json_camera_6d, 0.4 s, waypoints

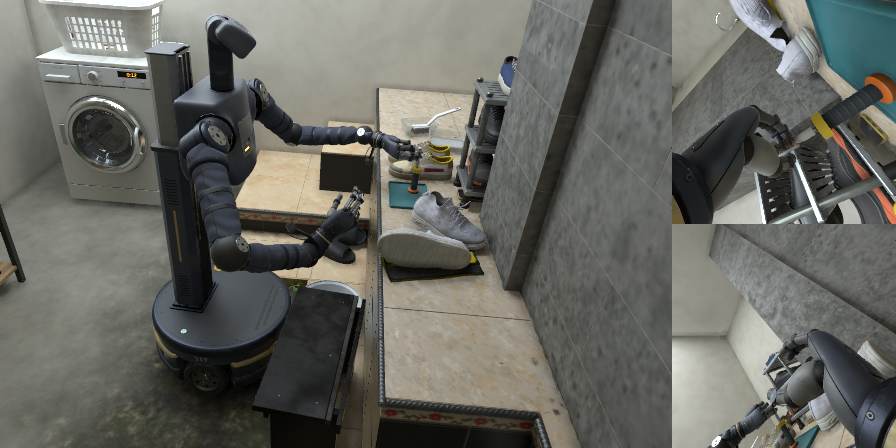R 37 -87 1511, 31 -77 56, 70 -22 -68, 56, tips 15 11 125, 23 82 125, 6 82 125, -10 40 66, -21 39 60. L 303 -263 1841, 100 5 4, -1 -53 85, 21, tips 15 -29 124, 24 -65 125, 6 -64 126, -10 -40 66, -21 -39 59. Base. Camera 1564, 6 -85 -53
{"right": {"position": [0.037, -0.087, 1.511], "rotation": [-0.643, -0.603, -0.472, 0.702, -0.217, -0.678], "gripper": 0.056, "thumb": [0.015, 0.011, 0.125], "index": [0.023, 0.082, 0.125], "middle": [0.006, 0.082, 0.125], "ring": [-0.010, 0.040, 0.066], "little": [-0.021, 0.039, 0.060]}, "left": {"position": [0.303, -0.263, 1.841], "rotation": [-0.059, 0.846, 0.530, -0.005, -0.532, 0.847], "gripper": 0.021, "thumb": [0.015, -0.029, 0.124], "index": [0.024, -0.065, 0.125], "middle": [0.006, -0.064, 0.126], "ring": [-0.010, -0.040, 0.066], "little": [-0.021, -0.039, 0.059]}, "base": [0.000, 0.000, 0.000]}

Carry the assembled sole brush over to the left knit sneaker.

{"right": {"position": [0.037, -0.088, 1.511], "rotation": [-0.640, -0.604, -0.475, 0.704, -0.214, -0.677], "gripper": 0.057, "thumb": [0.015, 0.010, 0.125], "index": [0.023, 0.083, 0.125], "middle": [0.006, 0.082, 0.125], "ring": [-0.010, 0.040, 0.066], "little": [-0.021, 0.039, 0.060]}, "left": {"position": [0.303, -0.263, 1.841], "rotation": [-0.060, 0.846, 0.530, -0.005, -0.532, 0.847], "gripper": 0.001, "thumb": [0.015, -0.029, 0.124], "index": [0.024, -0.057, 0.125], "middle": [0.007, -0.060, 0.125], "ring": [-0.010, -0.040, 0.066], "little": [-0.021, -0.039, 0.059]}, "base": [0.000, 0.000, 0.000]}
